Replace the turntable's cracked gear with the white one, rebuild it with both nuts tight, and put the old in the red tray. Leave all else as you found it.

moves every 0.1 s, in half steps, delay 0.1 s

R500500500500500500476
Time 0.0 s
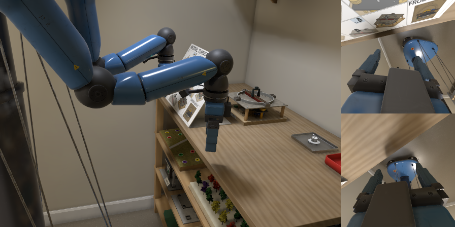C523 R532605436500600500488500401094e458557410 L497605543500600500488500401094e431570504

R497498493501500498500
R492494486502500497500
R482490468505498491500
R471484448508496486500
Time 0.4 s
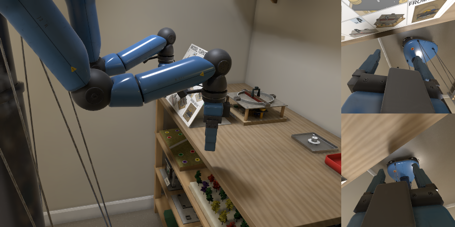C523 R531604434502600501488502401072e456558409 L497605543500600500488500401094e431570504

R461480433510496483500
R455476422512496479500
R454476417513496478500
R454476417514496476500
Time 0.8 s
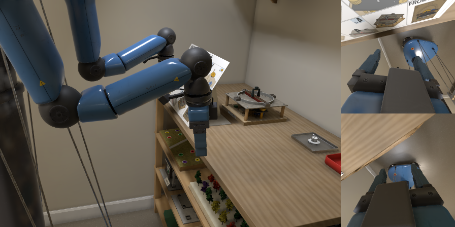C523 R522599419516598510493512401070e441566400 L497605543500600500488500401094e431570504

R455474420514496476500
R455474420514496476500
R455476420515494474500
R453476419516494472500
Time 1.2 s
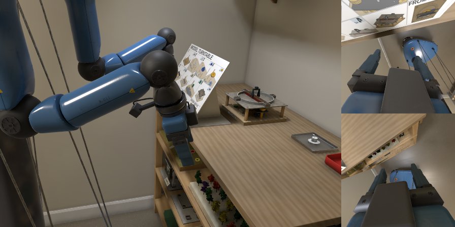C523 R512594400534591522499524403070e421570394 L497605543500600500488500401094e431570504

R454474421517496471500
R456474425517496471500
R457476428517494471500
R458478433517494471500
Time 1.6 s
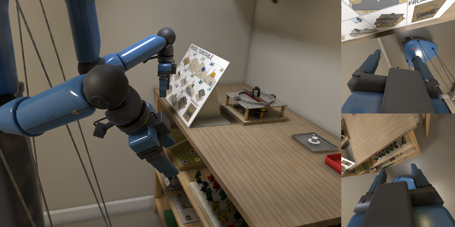C523 R502588383552577536510536407070e406570398 L496605543500600500488500401094e431570504

R461480437517494471500
R463482441519494472500
R464482446519494472500
R465482449517494471500
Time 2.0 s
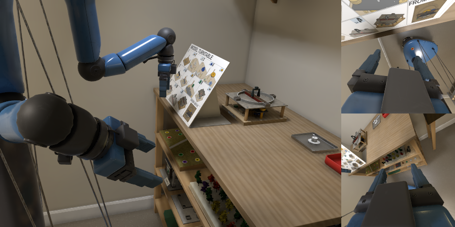C523 R493583370566558548524545414070e407569402 L497605543500600500488500401094e431570504

R467484455519494472500
R470486461519494472500
R473488468518494474500
R475490471515494474500
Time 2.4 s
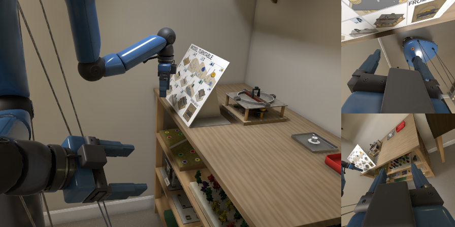C523 R486579360574534558538549422070e411570400 L497605543500600500488500401094e431570504

R480492479512496479500
R487494487508498486500
R494496494504498493500
R498498499
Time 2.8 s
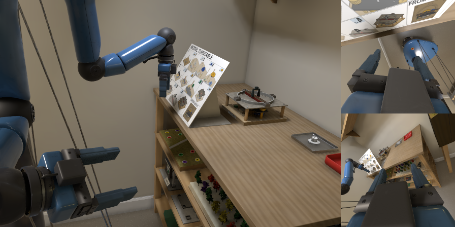C523 R482578356576519562547550427070e413570396 L497605543500600500488500401094e431570504

hold
hold
hold
B501500505
B503499512
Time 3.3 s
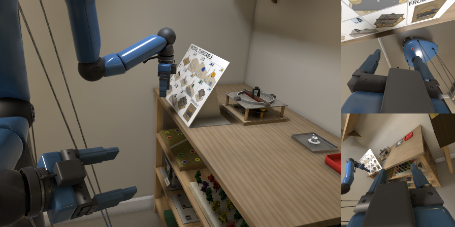C523 R482578356576518562548550427070e413570395 L497605543500600500488500401094e431570504

B505498520
B507498528
B508498536
B510498542
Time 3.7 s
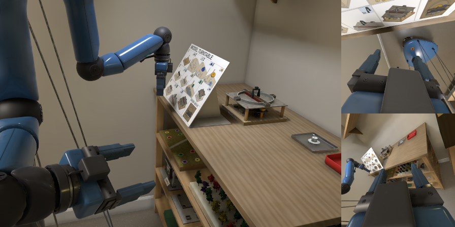C523 R491578361571518568553550431070e418570395 L492605549500600500495500400094e430570505

B512497549
B513497555
B514496561
B516496566
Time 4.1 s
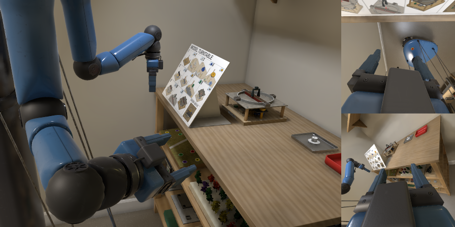C523 R509578375560518578563550440070e431570397 L480605561500600500511500401094e426570507

B517496571
B518496574
B518496577
B519496579
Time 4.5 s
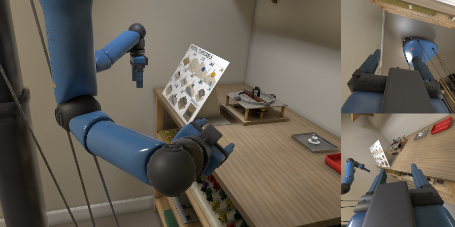C523 R530578398541518589575550456070e449570402 L462605573500600500533500406094e421570509

B519496581
B520496581
B519496581
B519496581
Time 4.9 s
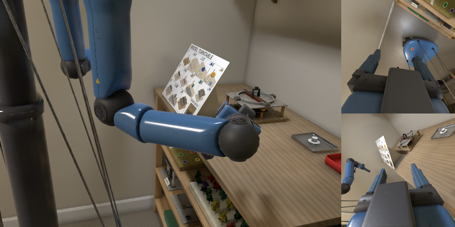C523 R548578429518518597583550475070e467570413 L438605582500600500555500417094e414570510

B519496579
B518496576
B517496573
B516496569
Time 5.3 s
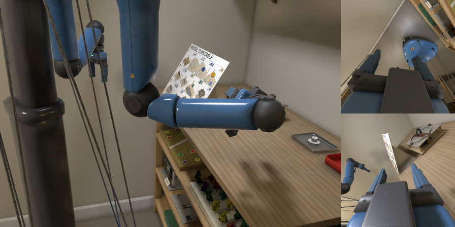C523 R556578463494518598587550496070e482570428 L413605585500600500574500432094e407570509

B515496564
B514496559
B513497553
B511497547
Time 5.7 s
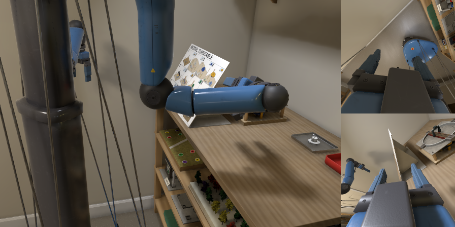C523 R557578491475518595586550513070e492570443 L393605583500600500585500448094e402570507

B509498539
B508498532
B506498525
B504499518
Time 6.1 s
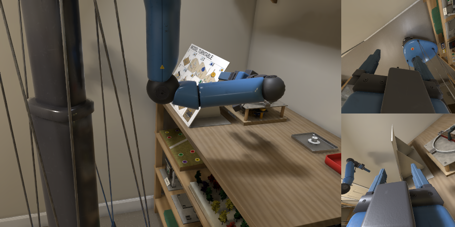C523 R555578507464518592584550523070e496570453 L382605580500600500591500458094e399570505

B502499510
hold
hold
hold
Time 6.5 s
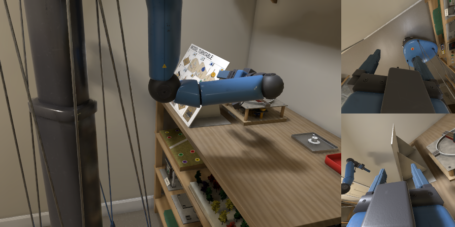C523 R555578511462518591583550525070e497570456 L379605579500600500592500460094e398570504

hold
hold
E499500
E487500
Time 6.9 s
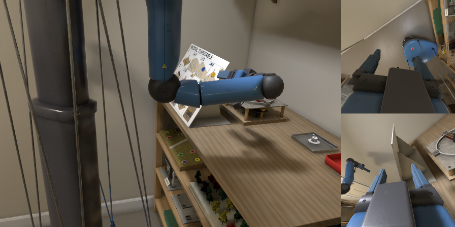C523 R555578511462518591583550525070e497570456 L379605578500600500592500460094e398570504

E462500
E430500
E398500
E373500
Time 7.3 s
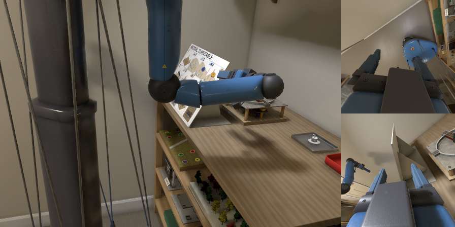C523 R555578511462518591583550525070e497570456 L379605578500600500592500460094e398570504

E357500
E352500
E358500
E375500
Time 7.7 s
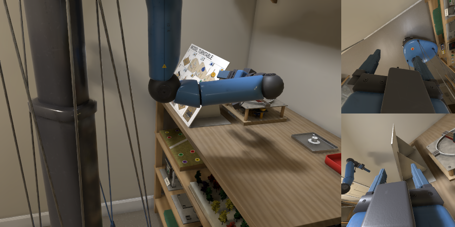C523 R555578511462518591583550525070e497570456 L379605579500600500592500460094e398570504

E401500
E435500
hold
hold
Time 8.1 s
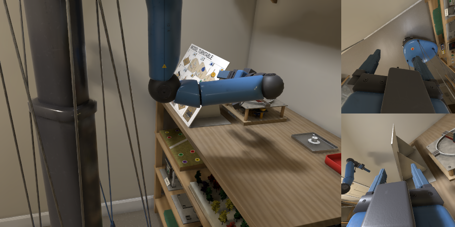C523 R555578511462518591583550525070e497570456 L379605579500600500592500460094e398570504

hold
hold
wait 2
R499500502500500500474
R494502510
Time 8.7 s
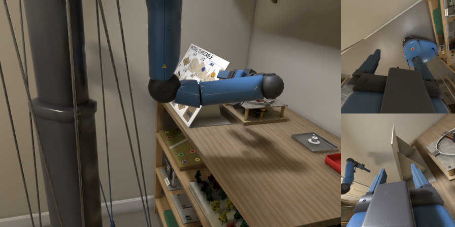C523 R555578511462518591583550525070e497570456 L379605579500600500592500460094e398570504

R486504522
R478508538
R473510549500502500500
R475510550
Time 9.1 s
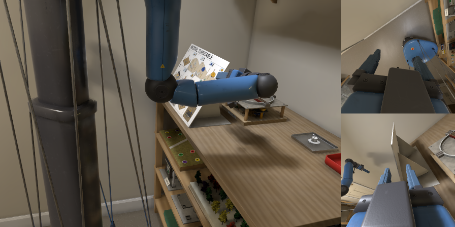C523 R552579516462518591583550525044e495570456 L379605578500600500592500460094e398570504

R479508544
R487506532
R493504519
R497502508
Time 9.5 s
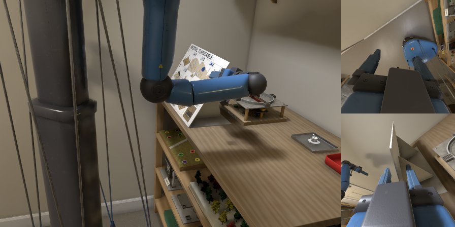C523 R547581526463518591583550524044e491570455 L379605579500600500592500460094e398570504

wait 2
R500498500500500500460
R500498500500500500460
R500500500500500500460
hold
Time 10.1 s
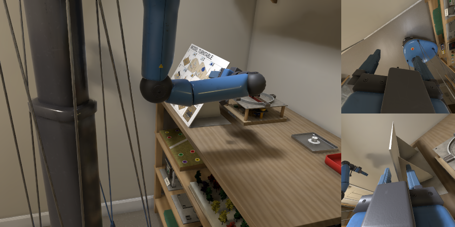C523 R547581526463518591583550524044e491570454 L379605579500600500592500460094e398570504

R500500500500500500467
hold
hold
hold
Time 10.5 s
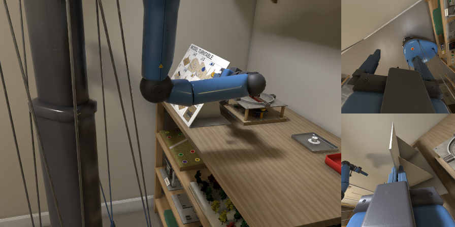C523 R547581526463518591583550524007e491570454 L379605579500600500592500460094e398570504

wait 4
R497500512
R492500528
R487500546
R483500560
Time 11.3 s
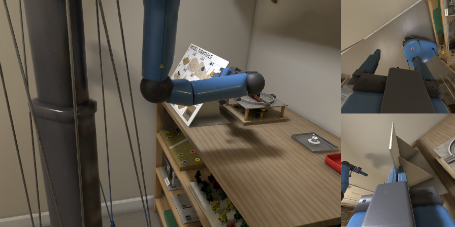C523 R546581529463519591583550524007e491570454 L379605578500600500592500460094e398570504

R480500568
R480498565
R483498560
R486498552
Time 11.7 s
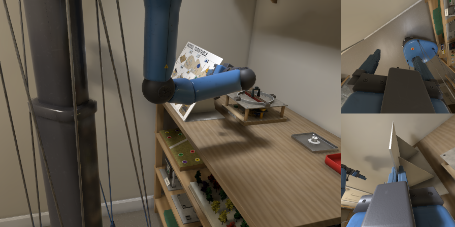C523 R542581543463519591583550524007e493570453 L379605578500600500592500460094e398570504

R491498537
R494498520
R497498508
hold
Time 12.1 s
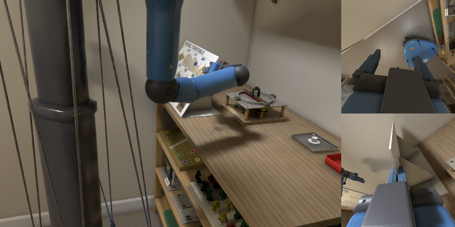C523 R540581551463519591583550524007e495570454 L379605579500600500592500460094e398570504

R499498502
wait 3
R500498500502500501537
hold
hold
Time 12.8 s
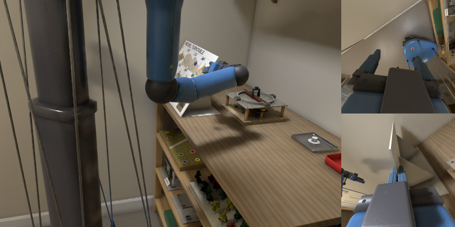C523 R540581552463519591583550524007e495570454 L379605579500600500592500460094e398570504

hold
hold
hold
hold
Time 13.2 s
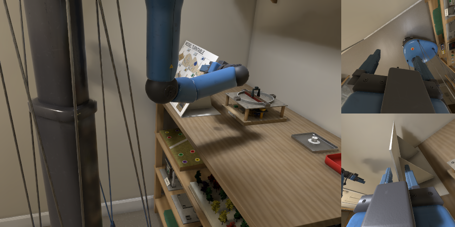C523 R540581552463518591583550524044e495570454 L379605579500600500592500460094e398570504

hold
R503498492
R506496483
R513494468
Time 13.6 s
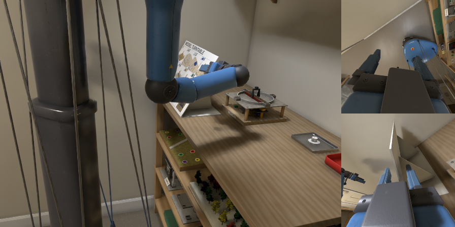C523 R540581550463518591583550524044e495570454 L379605579500600500592500460094e398570504

R520490451
R522492447497500498500
R519500460492498495500
R516512475485494490526
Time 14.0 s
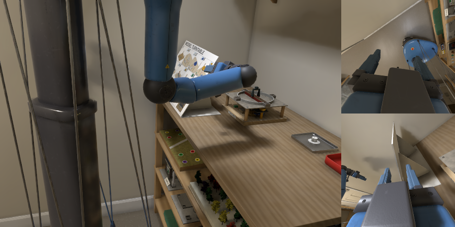C523 R544579541463520591584549523044e494570454 L379605578500600500592500460094e398570504

R516518486479492484500
R519522493474492481500
R522524495472492480500
R525524495470492481500
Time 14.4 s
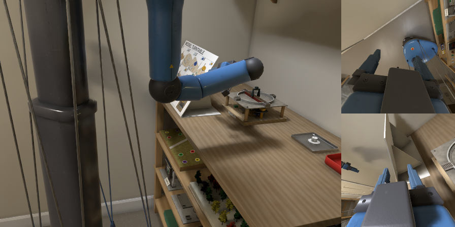C523 R548584538461539583588543520058e498570456 L379605579500600500592500460094e398570504

R529520495470490481500
R535518497471490479500
R540518497469490478500
R542514498468492480500
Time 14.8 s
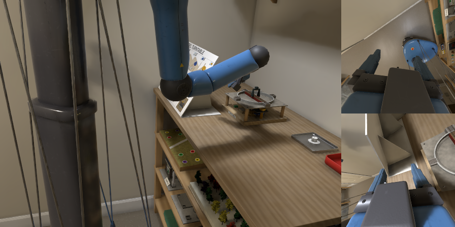C523 R555588537464563569593533518070e506570460 L379605578500600500592500460094e398570504

R546512499470492481500
R552510500471490479500
R556508502471490479500
R557506503471492479500
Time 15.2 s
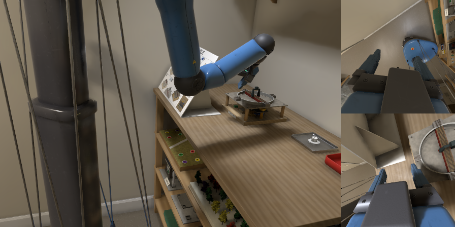C523 R566591537471582550596522519070e516568467 L379605579500600500592500460094e398570504

R562504504471492479500
R566500504471490479500
R569498506469490478500
R574496507469492478500
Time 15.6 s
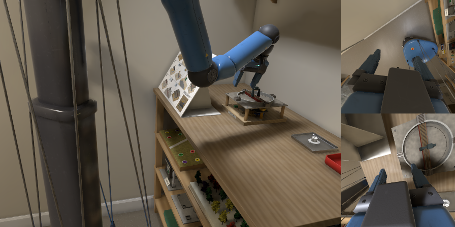C523 R580592538482594528597512522070e527563476 L379605579500600500592500460094e398570504

R577494509471492479500
R575492510474492481500
R565494510476494485500
R546508506483496489500
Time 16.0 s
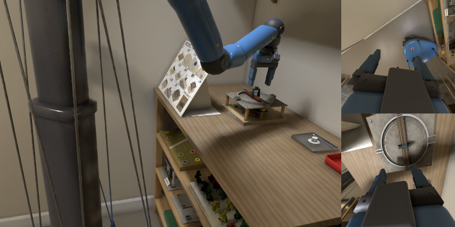C523 R596591540495600506596503526070e538555487 L379605579500600500592500460094e398570504

R527530503491498492500
R512546500
R503550499
R498542499
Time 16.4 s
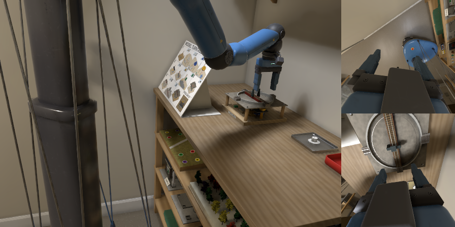C523 R602598540500600500596500527070e541552491 L379605579500600500592500460094e398570504

R497528501
R499514502
R500504500
hold
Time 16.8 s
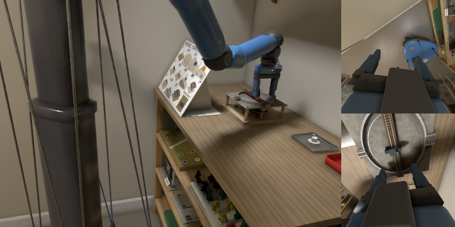C523 R602603540500600500596500527070e540552490 L379605579500600500592500460094e398570504

hold
R500500500
R499500502500498500484
R497500512
R492500528
R486502548
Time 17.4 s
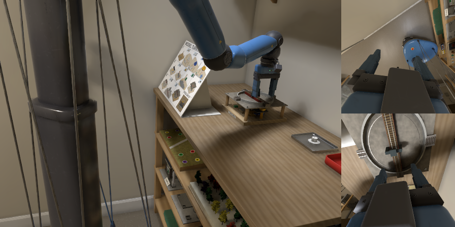C523 R601604541500600500596500528062e540552491 L379605578500600500592500460094e398570504

R483508560
R485522550
R490532531
R496530514
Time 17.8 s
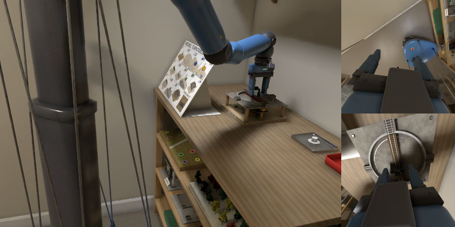C523 R598606552500600500596500528054e541548497 L379605579500600500592500460094e398570504

R501518503
R501508498
hold
hold
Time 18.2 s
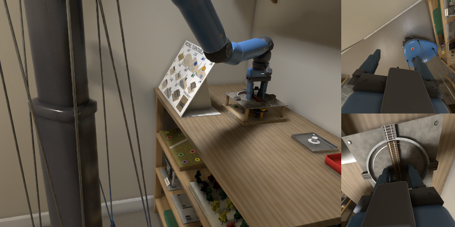C523 R598611554500600500596500528054e541548498 L379605578500600500592500460094e398570504

R499500502500500500460
R500500500500500500460
R500500500500500500460
hold
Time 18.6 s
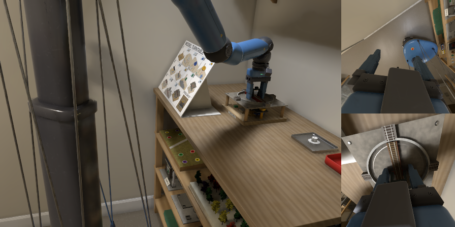C523 R598611554500600500596500528054e541548498 L379605579500600500592500460094e398570504

R500498500500500500460
R500498500500500500490
R500498500500500500490
R500500500500500500490
hold
